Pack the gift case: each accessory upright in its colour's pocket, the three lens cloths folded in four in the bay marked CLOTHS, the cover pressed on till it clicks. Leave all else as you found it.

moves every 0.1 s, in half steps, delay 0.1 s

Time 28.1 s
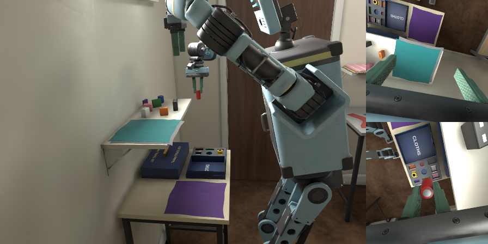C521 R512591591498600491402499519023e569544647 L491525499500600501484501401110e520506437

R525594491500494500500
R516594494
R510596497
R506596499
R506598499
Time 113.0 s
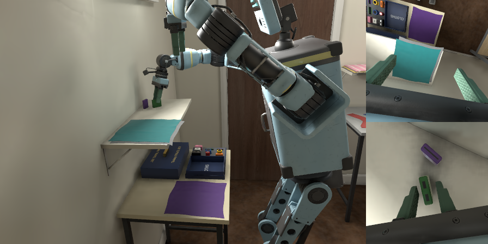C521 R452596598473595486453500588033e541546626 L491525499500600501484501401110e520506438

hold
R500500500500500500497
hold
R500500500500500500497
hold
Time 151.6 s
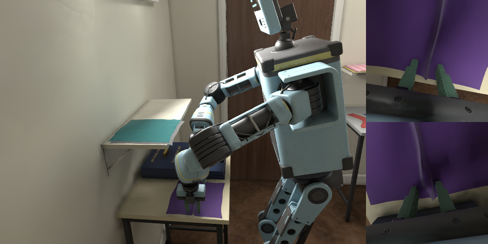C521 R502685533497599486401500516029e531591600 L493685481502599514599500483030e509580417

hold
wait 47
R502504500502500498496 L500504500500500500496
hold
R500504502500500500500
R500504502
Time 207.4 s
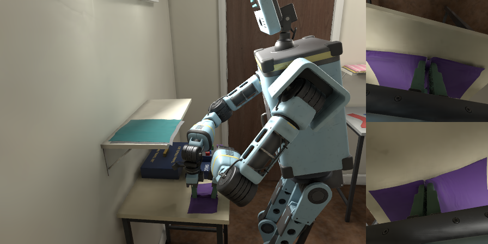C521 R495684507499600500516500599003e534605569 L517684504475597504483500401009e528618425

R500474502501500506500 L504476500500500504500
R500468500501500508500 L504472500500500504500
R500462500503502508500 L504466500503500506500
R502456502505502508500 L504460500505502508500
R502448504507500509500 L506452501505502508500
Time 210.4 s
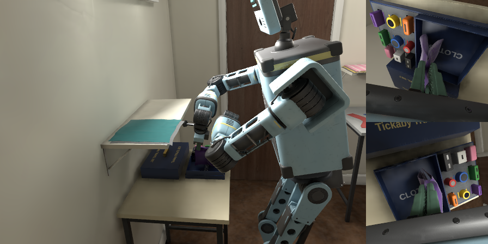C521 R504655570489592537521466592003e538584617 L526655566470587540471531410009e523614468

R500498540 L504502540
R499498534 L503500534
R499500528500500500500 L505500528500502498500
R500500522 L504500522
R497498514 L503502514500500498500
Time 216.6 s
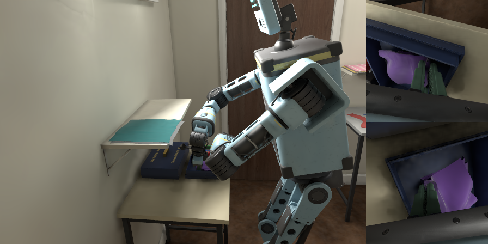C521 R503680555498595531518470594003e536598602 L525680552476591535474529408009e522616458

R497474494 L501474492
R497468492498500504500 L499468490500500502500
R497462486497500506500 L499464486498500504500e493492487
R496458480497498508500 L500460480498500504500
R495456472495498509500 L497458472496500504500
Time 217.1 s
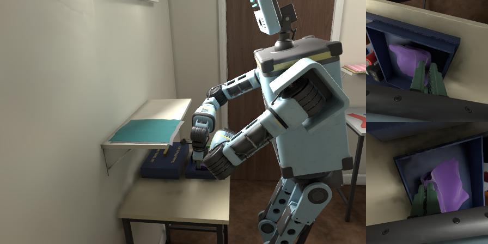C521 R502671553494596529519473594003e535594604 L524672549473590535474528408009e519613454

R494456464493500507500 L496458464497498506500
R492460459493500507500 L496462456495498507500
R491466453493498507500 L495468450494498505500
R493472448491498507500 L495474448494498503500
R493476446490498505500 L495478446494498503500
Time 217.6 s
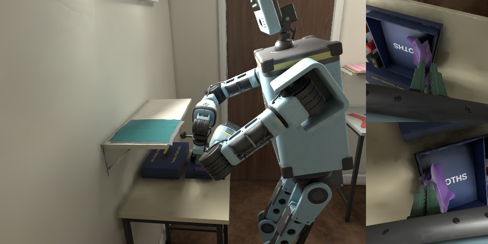C521 R501662543488597523519479596003e533592601 L523663539469590532474524406009e516609448

R491478451492498505500 L495478450494498505500
R491478455492498505500 L495480454494496505500
R494482460492500505500e490490481 L496484460494496503500
R495486466492500505500 L497486466494498501500
R495488474 L497488472496500500500
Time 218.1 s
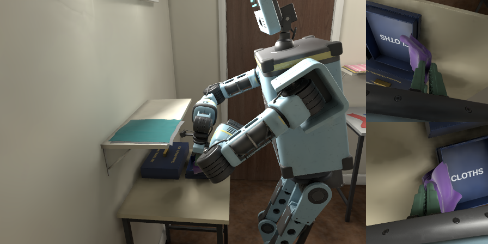C521 R500656529484598515518488598003e529591594 L522657525465590526476518405009e514605438

R496490480496500502500 L498492480498500502500
R497492486 L499496486
R497496492 L499496492498500500500
L502498496
hold
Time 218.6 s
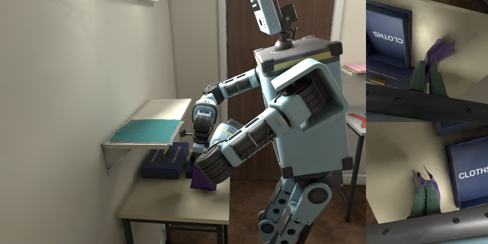C521 R499654525483598512518491598003e529590591 L521655521464590524476516404009e514604435

hold
hold
hold
hold
hold
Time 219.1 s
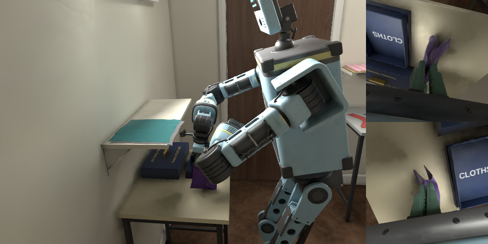C521 R499654525483598512518491598003e529590591 L521655521464590524476516404009e514604435

hold
hold
hold
hold
hold
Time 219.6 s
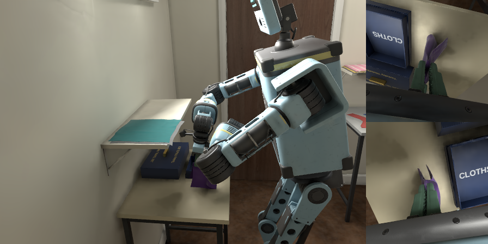C521 R499654525483598512518491598003e529590591 L521655521464590524476516404009e514604435

hold
hold
hold
hold
hold
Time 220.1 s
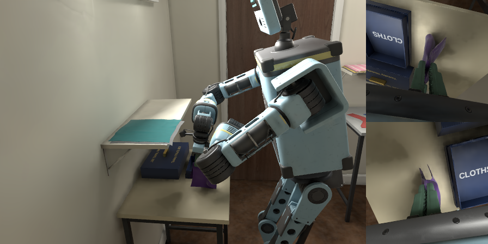C521 R499654525483598512518491598003e529590591 L521655521464590524476516404009e514604435

hold
hold
hold
hold
hold
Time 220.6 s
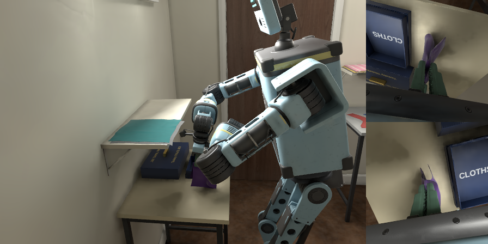C521 R499654525483598512518491598003e529590591 L521655521464590524476516404009e514604435

hold
hold
hold
hold
hold
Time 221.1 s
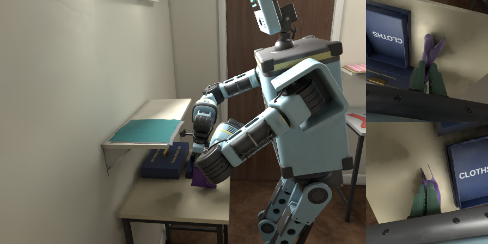C521 R499654525483598512518491598003e529590591 L521655521464590524476516404009e514604435

hold
hold
hold
R498498504 L500500504
R499498508498500500500 L501500506
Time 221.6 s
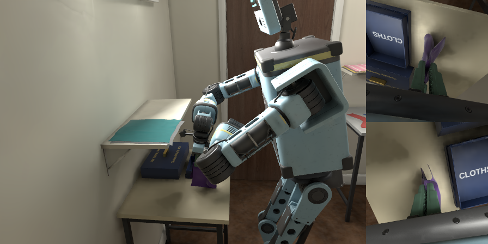C521 R499654525483598512518491598003e529590591 L521655521464590524476516404009e514604435

R501500512 L503500512
R502500516 L504500518
R502500524498498502500 L504500524
R503500530 L505502528
R504502536496500500500 L506502536
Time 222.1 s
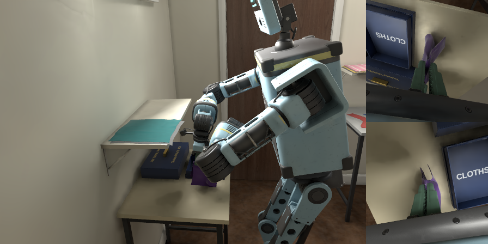C521 R500654529482598510517493598003e530590598 L522655525464590524476516404009e513605441

R504502540496500500500 L506502540502500498500
R504500544496500500500 L508502543
R505500548496500500500 L509502545e508512543
R505502550496500500500 L509502547
R505504548494498501500 L509504547500500498500
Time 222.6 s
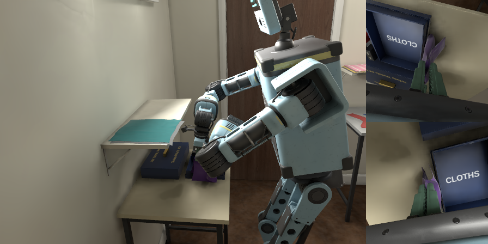C521 R501655539482598507517496598003e534590607 L523656535464590524476517404009e514606449

R505506548494498499500 L507506548
R505508548494500499500 L507510548502502498500
R505512546494500501500 L509514547502502498500
R504516544494498499500 L509516545500500496500
R504520544494498499500 L508520541
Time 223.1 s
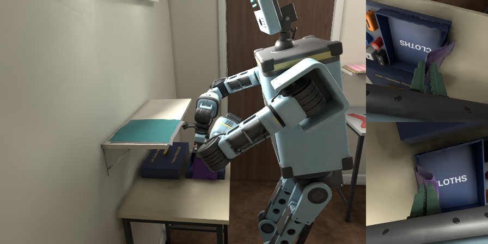C521 R503657551483599502516501599003e542590620 L525658547466591525476517405009e516608461

R504520540494500499500 L506522538500500498500
R503520534496500498500 L507520533500500496500
R503518530496500498500 L507518529
R503518526496500498500e516496520 L505518526
R502516524496500498500 L504516524498500498500
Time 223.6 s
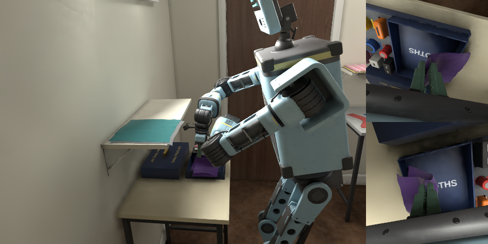C521 R504663561486599496515506599003e549590628 L526663557468592524477517404009e520609470

R500514522496500498500 L504516520
R500514520496500498500 L506516520500500498500
R502516518496500498500 L506520520500500496500
R502518518496500500500 L506520520
R502518520496500500500 L504520518
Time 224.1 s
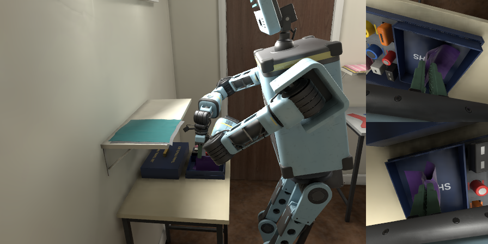C521 R505668567488599492515510598003e554591632 L527668563470593523477516404009e523611476

R502520518496500498500 L504520518500500496500
R500520516496500498500 L506520516498500496500e518510514
R499520514496500498500 L506522516498500496500
R501520514496500498500 L506522516
R501520514496500498500 L505522514500500496500
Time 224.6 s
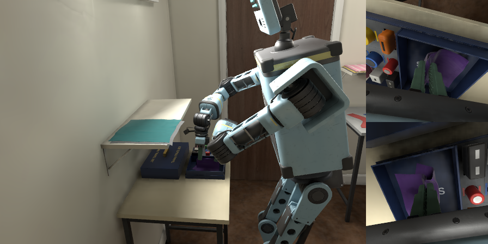C521 R505673571490599488515513598003e557592634 L527674567472593521478515404009e527612481

R499522514496500498500 L503524512
R499522512496500498500 L505522512498500496500
R501518510496500500500 L505520512
R499514508496500500500 L503516510
R499510508 L503510508500502498500
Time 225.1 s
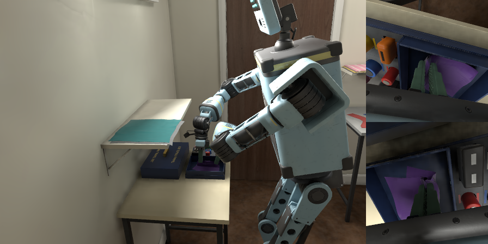C521 R506679574491598485515517597003e559594634 L528680570474594520479515403009e530613484

R498506504 L502508504
hold
hold
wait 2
L502500502
R498498500500500500512 L502500502500500498511
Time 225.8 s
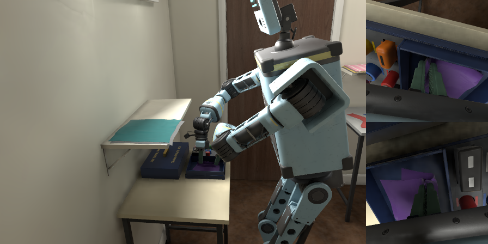C521 R506680575492598484515517597003e559594634 L528681571474594520478515404009e530613485

hold
hold
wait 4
L500500500
R500498500 L500498500
R500496502 L500496502502500500500
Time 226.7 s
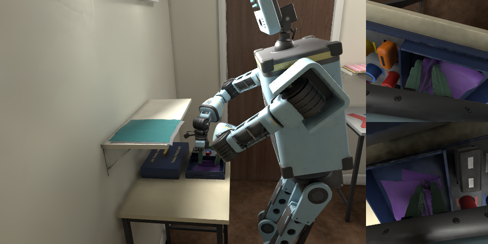C521 R506680575492598484515517597015e559594634 L528681571475595520478515404020e530613485

R501492506502500500500 L500492504
R503488508504500500500 L501488506502500500500
R503486506504500500500 L503486508504502500500
R501486506504500500500 L503484506504502502500
R500482504504500502500 L500482502504500502500
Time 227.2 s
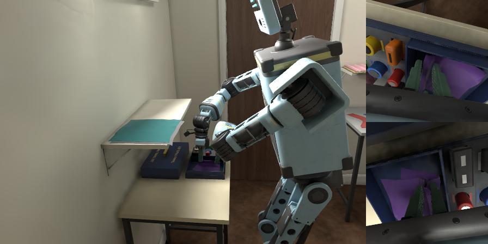C521 R506677577492599487515514598015e559592635 L529677572475594523477518404020e529613484

R500478500504500502500 L500480500504500502500
R502474498506500501500 L502476498
R503472494506500503500e492484501 L504470496502502504500
R501472494506502503500 L501470494505502506500
R501474494506502503500 L501476494
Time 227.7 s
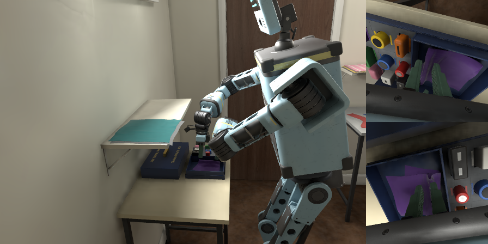C521 R506669576489599492516509598015e558589636 L529670572472592527476520405020e526611482

R504482496504500502500 L502484496502500502500
R500488498 L500488498
R500494500502500500500 L500494498
L500498500
hold
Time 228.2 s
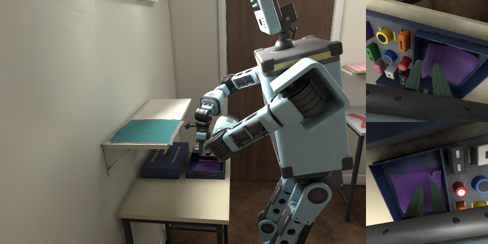C521 R507666575488599495516507599015e557588636 L529667571472592528476521405020e525610481

hold
R500500500 L499498494
R502498500500498500500 L498496484498496500500e499508488
R504496498502496502500 L495494472498492498500
R504494498502494502503 L496492460496490496503
R506490497502492502500 L492486444496488496500
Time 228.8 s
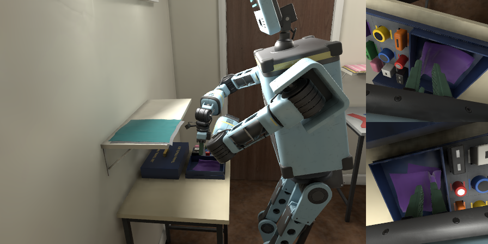C521 R507666575487599495514506599015e557588636 L528666566471592525480520404020e524611477

R508490497504492502500 L491484431493484495500
R510488495504490502500 L487480415491480493500
R509486493504488502505 L486478405491476493505
R510486495504488504500 L486476399491474493500e471484431
R511484493504486504500 L486474399491474491500e471478429
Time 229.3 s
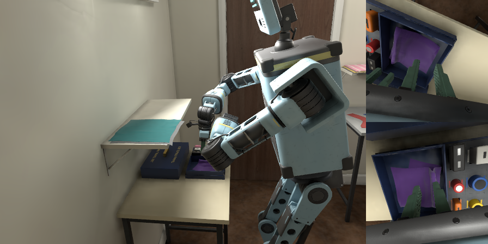C521 R509663574486599497505503600023e557586637 L526662547473595516496515401028e519611464

R513482491504480502500 L484472399493472489500e473470426
R513480489502476502505 L482472401493468489500e473466426
R511476487502472500500 L479470414495464490500
R511478485502468498500 L479472428497464490503
R510476483500464498500 L478472438499464490500e496482444
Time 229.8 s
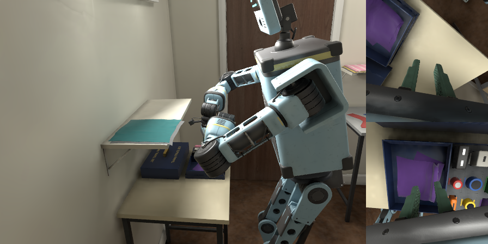C521 R513658571485599498485500599028e557584638 L522654521480598503525508404028e513604444

R510476483500464498503 L478474442501464490500e489468447
R510476483500464498500 L478472444501462492500e493468446
R508478483502464498500 L479474446501464492500
R509474485502466500500 L479472446501464492500
R511476485500466498504 L478474444503464490500
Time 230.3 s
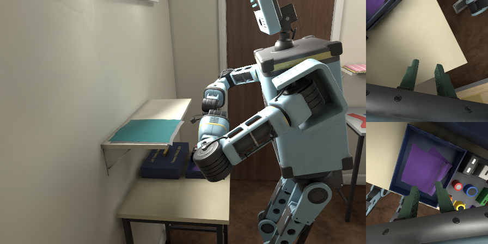C521 R515650566488599494450500587031e554579637 L515646503489599498560505420031e512597426

R511476485500464498500e488480497 L479472446503464492500
R508476483502464498500e483478494 L479474446503464494500
R510478483502464498500 L479474446503464494500
R511476485502464500504 L479472448505466493500
R509476485502466500500 L479472448505466493500
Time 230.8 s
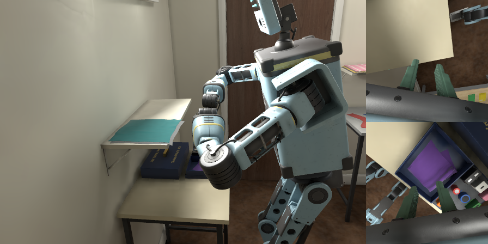C521 R518644562493599492424500565039e551574636 L509638488497600500584503446031e517592410

R508470483502466498500 L479468448505464493500
R504450480504464498500 L477454452505466493500
R498430476504466498505 L480438460504472496500
R491414475504472498500e470448479 L483422472500480498500
R488406477504480498500e469442475 L490418485498488500500e485442491
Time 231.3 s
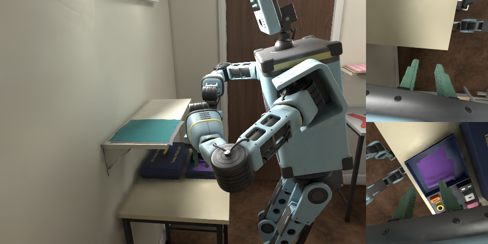C521 R519632557496600493408500539044e547568633 L504627476501600504596500472031e521586399

R484400478506484497500e471442473 L493416493498492500500e481424496
R484402478506486497504e475444470 L493416495496494500500e484418498
R481400476506488499500 L493416495496494500500e486416501
R478404478504488500500 L492420497496496500500e490420503
R460414480504488498500 L478426500496496500500e491426509
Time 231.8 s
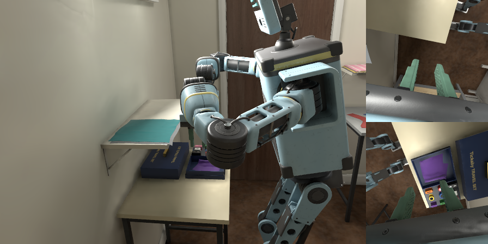C521 R515602550499600498403499523048e538549623 L502602473501600502598500480031e517562399

R440428484506490499500 L458436504496496500500e490434517
R419454490506494499500 L439460508496498500500e484458526
R403480498504498500503 L427482513496500500500e481472532
R394494501504500500500 L419494514496500500500e480474536
R392496503504500500500 L417494514496500502500e480480540
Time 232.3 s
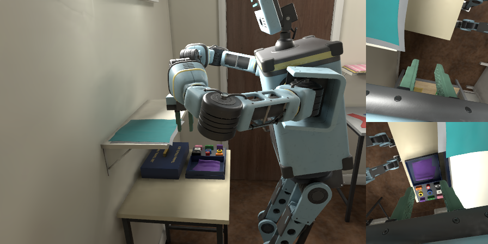C521 R498589547501600502401500516051e533544613 L489590474501600498598499482031e513552404

R396498502504500502500 L421496514496500502500
R398500502504500502500 L423498514496500502500
R408508503504500502500 L429506513
R418510502504500502500 L435508513498500502500
R434518505 L449516509
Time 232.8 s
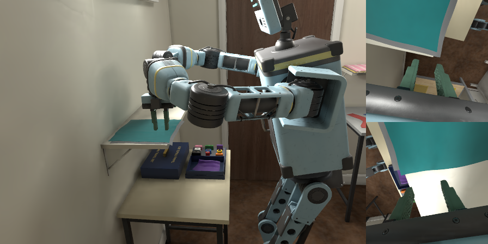C521 R470588547502600505401501516051e525544595 L467589478500600495598499483031e508549416

R450526505 L461526508
R462532506 L470530505498500500500
R472532505 L476530504
R482526504 L482524504
R488516501 L490514503
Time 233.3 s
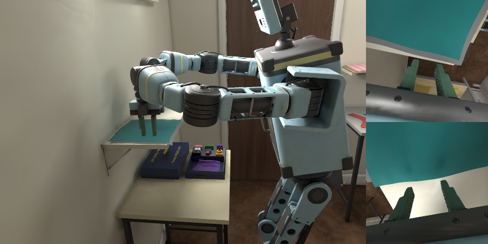C521 R457595548502600506401501516051e522548583 L457596479500600493598499483031e504551423

L496506500
R500502500
hold
hold
R500502500 L500502500
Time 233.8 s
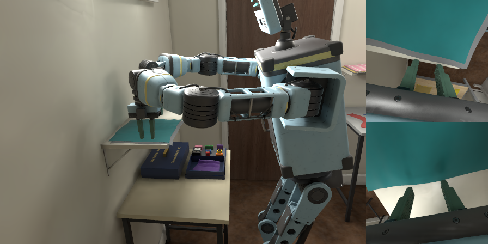C521 R456597548501600506401500516051e522549582 L455598480499600493598500483031e504552424

R500504500 L500504500
R500506500 L500508500
R500510500 L500512502
R500514500 L500516502
R502516500 L500516502
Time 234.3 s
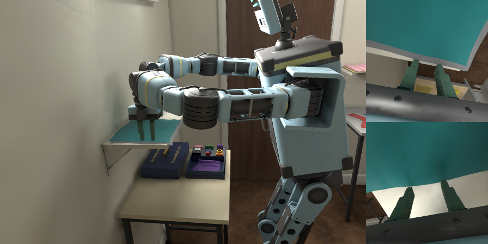C521 R456599548501600506401500516051e522550582 L455600480499600493598499483031e504554424

R502516500 L500516500
R502512500 L500514500
R500508500 L500510500
R500504500 L500504500
R500504500 L500504500500500500497
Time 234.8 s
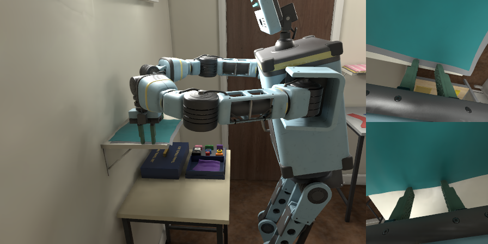C521 R456602548501600506401500516051e522551583 L455603480499600493598500483031e504555424

R500502500500500500497
R500500500500500500496
hold
R498500500500500500503
hold
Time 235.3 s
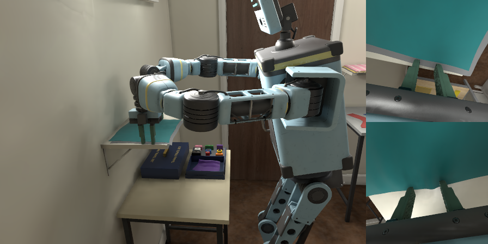C521 R456602548501600506401500516050e522552583 L455603480499600493599500483028e504555424

hold
hold
R500502500
R500504500
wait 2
R500504502
R501504506
R501504512
R502504518
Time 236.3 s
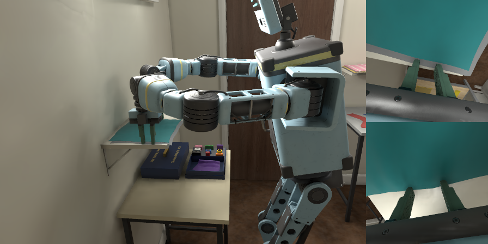C521 R456602548501600506401500516050e522552584 L455603480499600493599500483028e504555424

R502504522
R505504528
R505504534
R506504536
R505504534
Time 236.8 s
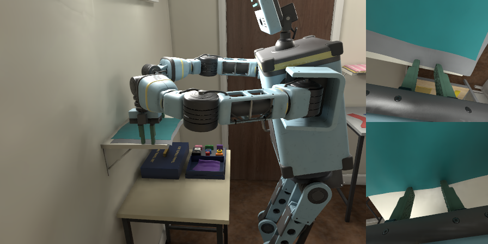C521 R457602555501600506401500516050e523551590 L455603480499600493598500483028e504555423

R505504530
R504504524502500500500
R502504520
R502504516
R501504512
